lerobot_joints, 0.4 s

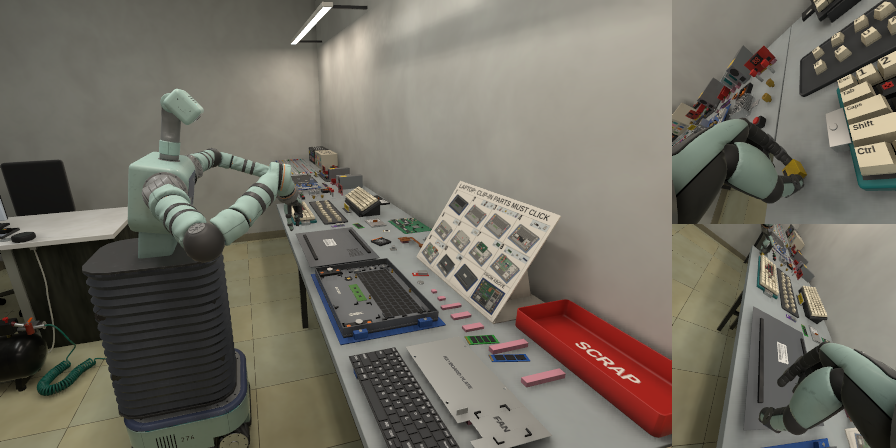R joints 40 75 -9 122 119 -89 19, 452 -245 162, 0 0 -100, 57 82 0, 18, tips 13 18 104, 13 60 105, 5 37 62. L joints 38 92 -45 85 76 -51 70, 525 588 17, 0 1 -100, -83 -56 0, 5, tips 13 -28 104, 14 -53 105, 5 -37 60. Torso joints 179. Base. Camera 317 -1350 534, 23 92 -32, 97 -25 -3
{"right_j1.pos": 40.1, "right_j2.pos": 74.8, "right_j3.pos": -8.9, "right_j4.pos": 121.8, "right_j5.pos": 119.5, "right_j6.pos": -88.9, "right_j7.pos": 19.0, "right_grip.pos": 22, "right_thumb_x.pos": 12.9, "right_thumb_y.pos": 17.8, "right_thumb_z.pos": 104.4, "right_index_x.pos": 13.2, "right_index_y.pos": 60.0, "right_index_z.pos": 105.2, "right_middle_x.pos": 4.9, "right_middle_y.pos": 36.6, "right_middle_z.pos": 61.9, "left_j1.pos": 37.9, "left_j2.pos": 91.6, "left_j3.pos": -45.0, "left_j4.pos": 84.6, "left_j5.pos": 75.5, "left_j6.pos": -50.9, "left_j7.pos": 69.7, "left_grip.pos": 6, "left_thumb_x.pos": 13.0, "left_thumb_y.pos": -27.8, "left_thumb_z.pos": 104.1, "left_index_x.pos": 13.9, "left_index_y.pos": -53.4, "left_index_z.pos": 104.7, "left_middle_x.pos": 4.9, "left_middle_y.pos": -36.7, "left_middle_z.pos": 60.3, "t1.pos": 179.3, "forward.pos": 0.0, "left.pos": 0.0, "turn_left.pos": 0.0}

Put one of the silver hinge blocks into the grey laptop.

{"right_j1.pos": 40.1, "right_j2.pos": 74.8, "right_j3.pos": -8.9, "right_j4.pos": 121.8, "right_j5.pos": 119.5, "right_j6.pos": -88.9, "right_j7.pos": 19.0, "right_grip.pos": 10, "right_thumb_x.pos": 13.2, "right_thumb_y.pos": 25.7, "right_thumb_z.pos": 103.2, "right_index_x.pos": 13.1, "right_index_y.pos": 52.0, "right_index_z.pos": 104.2, "right_middle_x.pos": 5.0, "right_middle_y.pos": 36.6, "right_middle_z.pos": 60.9, "left_j1.pos": 37.9, "left_j2.pos": 91.6, "left_j3.pos": -45.0, "left_j4.pos": 84.6, "left_j5.pos": 75.5, "left_j6.pos": -50.9, "left_j7.pos": 69.7, "left_grip.pos": 0, "left_thumb_x.pos": 13.9, "left_thumb_y.pos": -39.8, "left_thumb_z.pos": 100.4, "left_index_x.pos": 15.2, "left_index_y.pos": -42.0, "left_index_z.pos": 101.0, "left_middle_x.pos": 5.0, "left_middle_y.pos": -36.7, "left_middle_z.pos": 56.6, "t1.pos": 179.3, "forward.pos": 0.1, "left.pos": 0.0, "turn_left.pos": 0.0}
